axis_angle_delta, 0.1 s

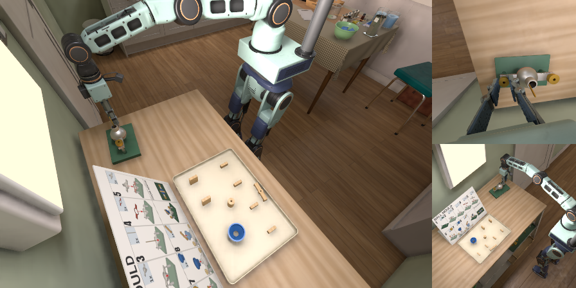R 740 -53 103, 2 0 -100, -9 100 0, 25. Base. Camera 698 635 695, -33 -49 -80, -85 53 3

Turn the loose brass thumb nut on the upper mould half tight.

position: 0.1 -0.1 0.1; rotation: 0.02 -0.02 -1.00 28.0; gripper: 0.0
base: 0.0 0.0 0.0
